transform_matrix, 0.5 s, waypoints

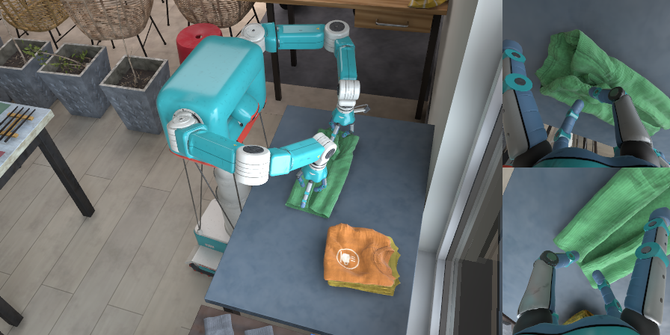R 422 -146 83, -21 -3 -98, 97 7 -21, 32, tips 0 -23 123, 96 0 109, 0 23 123, -93 0 111. L 446 130 93, -11 -1 -99, 98 -17 -11, 15, tips 0 14 123, 96 0 108, 0 -14 123, -93 0 111. Base. Camera 802 -1125 1369, -35 57 -74, 91 41 -12
right matrix: -0.076 0.974 -0.211 0.422 0.997 0.072 -0.026 -0.146 -0.010 -0.212 -0.977 0.083; gripper: 0.032; thumb: 0.000 -0.023 0.123; index: 0.096 0.000 0.109; middle: 0.000 0.023 0.123; ring: -0.093 0.000 0.111
left matrix: 0.167 0.979 -0.112 0.446 0.985 -0.170 -0.014 0.130 -0.032 -0.108 -0.994 0.093; gripper: 0.015; thumb: 0.000 0.014 0.123; index: 0.096 0.000 0.108; middle: 0.000 -0.014 0.123; ring: -0.093 0.000 0.111
base: 0.000 0.000 0.000

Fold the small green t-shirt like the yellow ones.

right matrix: -0.076 0.976 -0.206 0.419 0.997 0.072 -0.026 -0.146 -0.010 -0.208 -0.978 0.085; index: 0.097 0.000 0.108; ring: -0.096 0.000 0.108
left matrix: 0.167 0.980 -0.108 0.443 0.985 -0.170 -0.014 0.130 -0.032 -0.104 -0.994 0.094; gripper: 0.016; thumb: 0.000 0.015 0.123; middle: 0.000 -0.015 0.124; ring: -0.097 0.000 0.108
base: -0.029 -0.002 0.025
